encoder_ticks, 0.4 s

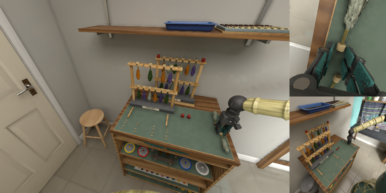R joints 121 56 41 109 -80 -64 46, 687 -372 29, -1 0 -100, 5 100 0, 28. Torso joints 645. Camera 135 18 648, 78 17 -60, 21 -98 0
3426,2688,2509,3290,1134,1320,2570,28,645

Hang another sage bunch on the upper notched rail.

3427,2691,2509,3294,1129,1325,2573,15,645
